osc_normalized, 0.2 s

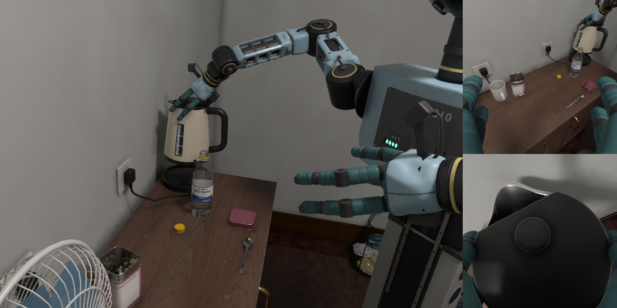R 272 -695 275, 23 -53 -82, -93 -38 -1, 112, tips 19 -67 130, 19 70 128, -19 66 131, -19 -63 132. L 481 87 449, 15 -92 -36, -99 -17 1, 112, tips 19 66 131, 19 -66 131, -19 -66 131, -19 66 131. Camera 864 367 679, -54 -73 -42, -82 56 8

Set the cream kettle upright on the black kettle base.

[-0.005, -0.015, -0.167, 0.001, 0.005, -0.007, -0.90, 0.000, 0.008, 0.002, 0.000, -0.006, 0.000, 0.000, 0.006, 0.003, 0.000, 0.000, 0.000, 0.000, 0.000, 0.000, 0.000, 0.000, 0.000, -1.00, 0.000, 0.000, 0.000, 0.000, 0.000, 0.000, 0.000, 0.000, 0.000, 0.000, 0.000, 0.000]
